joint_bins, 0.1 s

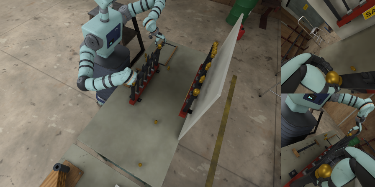R joints 59 72 -24 90 164 -125 -17, 447 -304 256, 0 0 -100, -16 99 0, 32, tips 12 17 104, 20 62 105, 5 62 105. L joints 116 54 -85 119 125 -124 165, 446 117 259, 0 0 -100, -81 -59 0, 32, tips 13 -17 105, 20 -61 105, 5 -62 105. Torso joints 265. Base. Camera 744 -801 1015, -23 49 -84, 88 48 4

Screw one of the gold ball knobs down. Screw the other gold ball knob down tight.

128 128 128 128 128 128 128 100 128 128 128 128 129 128 128 128 128 128 128 128 128 128 128 128 98 128 127 128 128 128 128 128 128 128 128 128 128 128
